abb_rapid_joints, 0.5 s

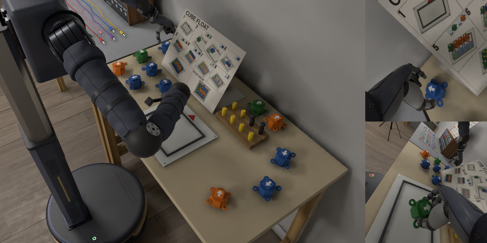R joints 19 69 -52 117 82 -45 -46, 351 -228 114, -1 -2 -100, 22 97 -2, 33, tips 15 15 125, 15 80 126, 6 45 64, -10 42 57, -22 41 52. L joints 70 46 -106 78 48 -27 50, 617 274 81, 0 0 -100, -98 21 0, 41, tips 15 -8 124, 15 -85 125, 6 -44 74, -10 -40 66, -22 -39 59. Torso joints 885. Camera -74 -1062 1089, 34 58 -74, 86 -51 0
T_ROB_R: MoveAbsJ [18.7,68.5,-52.1,117.0,82.1,-45.0,-45.7], vmax, fine, tool0;
T_ROB_R: g_MoveTo 32.6;
T_ROB_R: Set_thumb [15.2,14.9,124.6];
T_ROB_R: Set_index [15.3,80.4,125.7];
T_ROB_R: Set_middle [6.2,44.7,63.7];
T_ROB_R: Set_ring [-10.0,42.2,56.5];
T_ROB_R: Set_little [-21.7,41.1,51.8];
T_ROB_L: MoveAbsJ [69.6,45.8,-105.9,77.6,48.0,-26.9,50.2], vmax, fine, tool0;
T_ROB_L: g_MoveTo 41.2;
T_ROB_L: Set_thumb [15.3,-8.1,124.4];
T_ROB_L: Set_index [15.4,-84.7,125.3];
T_ROB_L: Set_middle [6.0,-43.9,74.3];
T_ROB_L: Set_ring [-9.8,-40.2,66.2];
T_ROB_L: Set_little [-21.5,-39.2,59.5];
Set_torso [884.7];

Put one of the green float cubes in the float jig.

T_ROB_R: MoveAbsJ [-2.4,54.1,-42.0,133.2,29.9,-52.3,8.1], vmax, fine, tool0;
T_ROB_R: g_MoveTo 17.2;
T_ROB_R: Set_thumb [15.1,22.4,123.3];
T_ROB_R: Set_index [15.5,72.8,124.8];
T_ROB_R: Set_middle [6.2,44.2,64.4];
T_ROB_R: Set_ring [-10.2,42.4,56.2];
T_ROB_R: Set_little [-21.1,40.7,52.2];
T_ROB_L: MoveAbsJ [69.6,45.7,-105.9,77.4,48.0,-26.9,50.2], vmax, fine, tool0;
T_ROB_L: Set_thumb [15.3,-8.2,124.4];
T_ROB_L: Set_index [15.4,-84.9,125.3];
T_ROB_L: Set_middle [6.0,-44.0,74.3];
T_ROB_L: Set_ring [-9.9,-40.3,66.4];
T_ROB_L: Set_little [-21.3,-39.1,60.2];
